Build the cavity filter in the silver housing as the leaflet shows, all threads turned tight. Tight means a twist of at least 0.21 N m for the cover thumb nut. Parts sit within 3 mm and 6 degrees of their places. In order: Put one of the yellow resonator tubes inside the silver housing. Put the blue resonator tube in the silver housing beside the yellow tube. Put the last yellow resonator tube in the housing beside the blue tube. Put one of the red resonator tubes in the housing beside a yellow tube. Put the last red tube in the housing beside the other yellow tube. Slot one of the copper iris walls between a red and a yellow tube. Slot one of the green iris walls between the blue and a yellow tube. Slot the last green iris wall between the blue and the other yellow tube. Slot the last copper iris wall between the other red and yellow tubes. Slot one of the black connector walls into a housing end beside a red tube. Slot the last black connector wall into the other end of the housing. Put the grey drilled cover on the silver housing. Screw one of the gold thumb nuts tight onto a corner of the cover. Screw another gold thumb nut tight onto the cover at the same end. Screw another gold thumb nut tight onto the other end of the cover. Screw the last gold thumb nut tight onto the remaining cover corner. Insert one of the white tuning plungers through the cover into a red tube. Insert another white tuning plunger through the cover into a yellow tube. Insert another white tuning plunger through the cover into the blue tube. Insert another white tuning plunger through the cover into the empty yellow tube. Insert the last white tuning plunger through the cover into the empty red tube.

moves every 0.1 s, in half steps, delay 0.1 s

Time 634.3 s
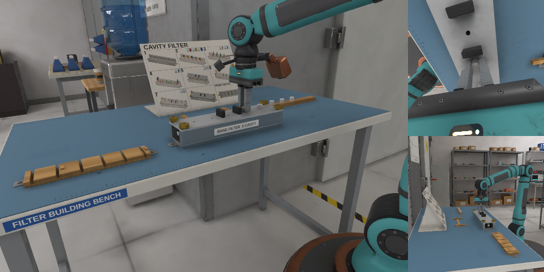C521 R530558458500600500453500588016

hold
hold
R502492498
R502478498
R507460507
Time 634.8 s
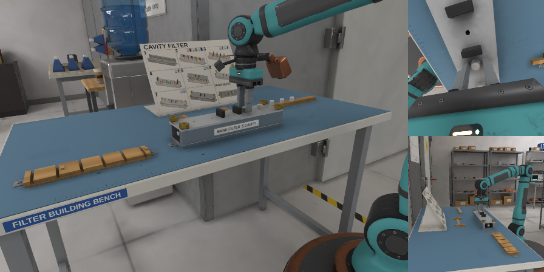C521 R530558458500600499453500588029

R525442526
R545440552
R567456574
R577480589
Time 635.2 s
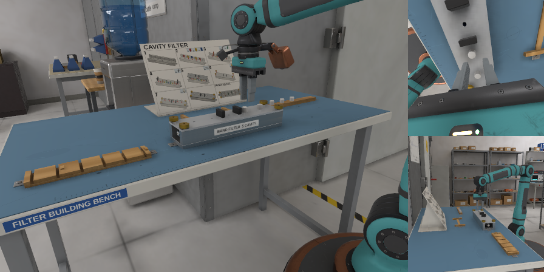C521 R534550462500600499453500588029

R582498596
R585508598
R587512599
R587514599
